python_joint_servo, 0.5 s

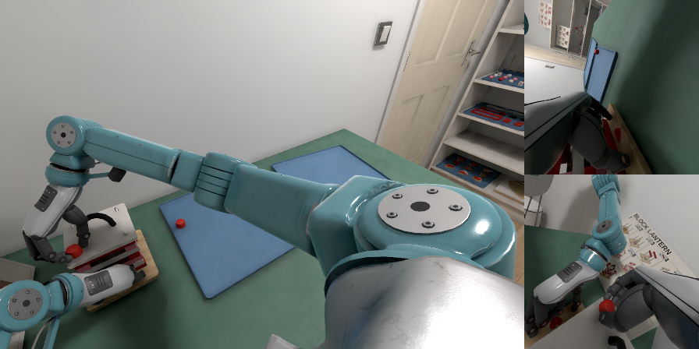R joints 74 20 -44 56 83 -89 -64, 591 -144 146, 0 -1 -100, 2 100 -1, 18, tips 14 30 124, 24 63 125, 6 64 125. L joints 71 -6 -84 51 92 -38 -82, 539 -167 24, 46 -22 -86, 40 91 -2, 45, tips 11 -6 124, 14 -88 125, 6 -43 73. Torso joints 290. Base. Head -59 37. Camera 118 -74 559, 41 -68 -60, -86 -52 0
right.servo_j([1.293, 0.355, -0.772, 0.980, 1.455, -1.558, -1.111])
right.gripper.move(0.018)
right.move_thumb(0.014, 0.030, 0.124)
right.move_index(0.024, 0.063, 0.125)
right.move_middle(0.006, 0.064, 0.125)
left.servo_j([1.245, -0.100, -1.465, 0.889, 1.599, -0.665, -1.431])
left.gripper.move(0.045)
left.move_thumb(0.011, -0.006, 0.124)
left.move_index(0.014, -0.088, 0.125)
left.move_middle(0.006, -0.043, 0.073)
torso.move(0.290)
base.move(0.000, 0.000, 0.000)
head.move(-1.028, 0.649)

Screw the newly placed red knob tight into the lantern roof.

right.servo_j([1.092, 0.511, -0.784, 1.599, 0.865, -1.348, 0.217])
right.gripper.move(0.003)
right.move_thumb(0.017, 0.038, 0.122)
right.move_index(0.023, 0.060, 0.124)
right.move_middle(0.006, 0.061, 0.124)
left.servo_j([1.235, -0.115, -1.468, 0.850, 1.602, -0.670, -1.448])
left.move_thumb(0.016, -0.005, 0.124)
left.move_index(0.015, -0.087, 0.126)
left.move_middle(0.006, -0.043, 0.072)
head.move(-1.025, 0.649)
